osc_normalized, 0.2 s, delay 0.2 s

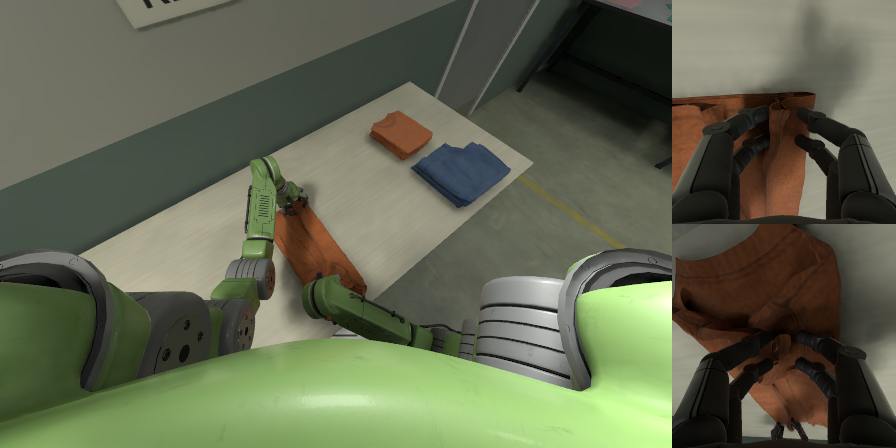R 246 31 34, 29 2 -96, -36 93 -9, 27, tips 19 -21 147, 18 21 147, -18 21 147, -18 -21 147. L 563 154 27, 14 -20 -97, 55 -80 25, 26, tips 18 21 147, 18 -21 147, -18 -22 147, -18 21 147. Base. Head 0 63. Camera 96 -1 783, 45 0 -89, 0 -100 0

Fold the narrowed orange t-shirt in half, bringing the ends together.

[-0.035, 0.055, 0.000, 0.000, 0.000, 0.000, 0.58, 0.000, 0.000, 0.000, 0.000, 0.000, 0.000, 0.000, 0.000, 0.000, 0.000, 0.000, 0.000, -0.034, 0.055, 0.000, 0.000, 0.000, 0.000, 0.59, 0.000, 0.000, 0.000, 0.000, 0.000, 0.000, 0.000, 0.000, 0.000, 0.000, 0.000, 0.000, 0.000, 0.000, 0.000, 0.000, 0.000]
